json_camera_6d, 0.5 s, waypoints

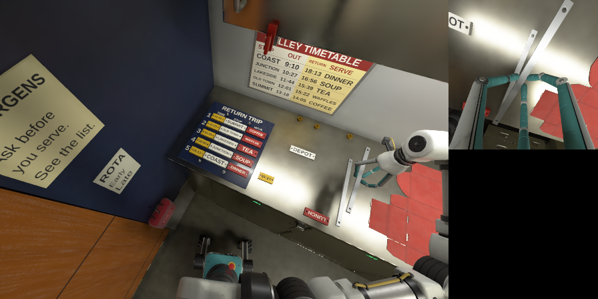R 571 117 768, 0 45 89, 84 48 -24, 17, tips 0 -16 200, 12 9 198, -11 9 198. Base. Camera 820, -1 -45 -89
{"arm": {"position": [0.571, 0.117, 0.768], "rotation": [0.535, -0.757, 0.376, 0.845, 0.478, -0.241], "gripper": 0.017, "thumb": [0.000, -0.016, 0.200], "index": [0.012, 0.009, 0.198], "middle": [-0.011, 0.009, 0.198]}, "base": [0.000, 0.000, 0.000]}

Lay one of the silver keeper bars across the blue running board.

{"arm": {"position": [0.416, 0.065, 0.790], "rotation": [0.511, -0.770, 0.382, 0.859, 0.454, -0.234], "gripper": 0.002, "thumb": [0.000, -0.010, 0.198], "index": [0.008, 0.004, 0.197], "middle": [-0.009, 0.005, 0.197]}, "base": [0.000, 0.000, 0.000]}
